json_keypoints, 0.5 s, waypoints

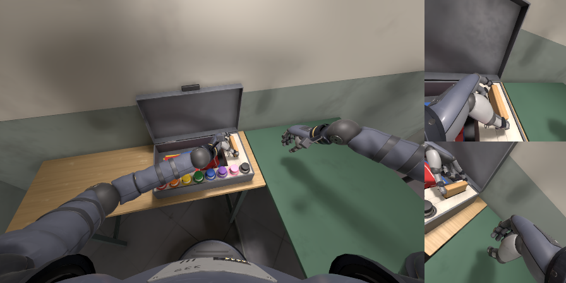R 511 -318 148, 0 0 -100, 93 36 0, 20, tips 15 29 124, 21 65 125, 4 64 125, -13 65 121, -28 66 109. L 557 -94 103, 18 -79 -59, -98 -22 0, 60, tips 15 4 125, 15 -97 126, 6 -45 63, -10 -43 56, -22 -42 51. Base. Head 0 52. Camera 125 0 676, 62 0 -79, 0 -100 0
{"right": {"points": [511.3, -318.3, 267.8, 492.6, -325.7, 147.8, 530.2, -311.2, 147.8], "thumb": [15.3, 29.2, 124.2], "index": [21.1, 64.6, 125.1], "middle": [4.2, 64.3, 125.2], "ring": [-12.6, 64.6, 121.5], "little": [-27.8, 66.3, 108.9]}, "left": {"points": [536.0, 0.2, 173.5, 518.3, -103.4, 103.0, 596.6, -85.5, 102.9], "thumb": [15.3, 4.1, 125.0], "index": [14.8, -96.9, 125.7], "middle": [6.1, -45.5, 62.6], "ring": [-10.3, -42.7, 55.9], "little": [-22.0, -42.1, 50.9]}, "base": [0.0, 0.0, 0.000], "head": [0.000, 0.907]}

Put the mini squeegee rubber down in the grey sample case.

{"right": {"points": [511.5, -318.2, 267.7, 492.7, -325.6, 147.7, 530.5, -311.1, 147.8], "thumb": [15.2, 28.9, 124.2], "index": [21.1, 64.5, 125.1], "middle": [4.3, 64.8, 125.3], "ring": [-12.6, 64.5, 121.4], "little": [-27.7, 66.4, 108.9]}, "left": {"points": [536.4, -0.6, 166.3, 526.1, -102.5, 95.8, 589.6, -88.1, 95.7], "thumb": [15.3, -17.9, 127.0], "index": [15.7, -76.2, 128.3], "middle": [6.1, -45.5, 62.5], "ring": [-10.7, -42.3, 55.8], "little": [-21.6, -42.1, 50.8]}, "head": [-0.003, 0.907]}
